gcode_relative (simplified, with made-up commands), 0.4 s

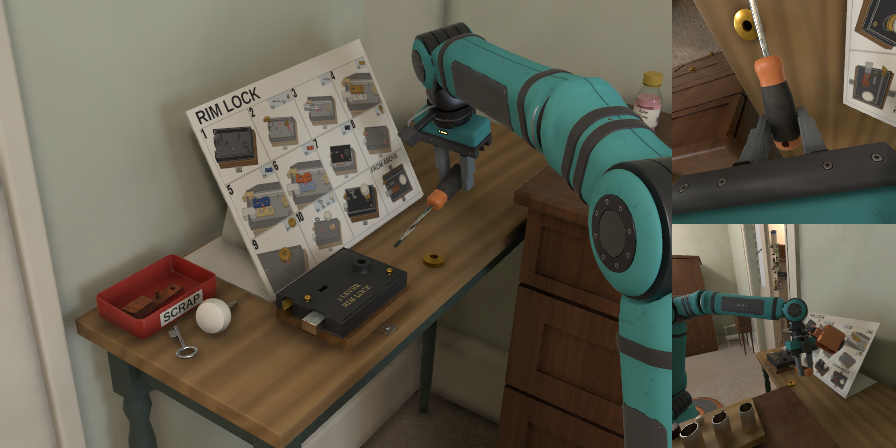R 843 -169 109, 12 -23 -97, 89 45 0, 32. Base. Camera -200 497 725, 79 -35 -50, -40 -92 1

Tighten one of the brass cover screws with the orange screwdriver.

G91 G1 X-17.2 Y19.6 Z-5.1 A-3.2 B-1.6 C1.3 S0.4
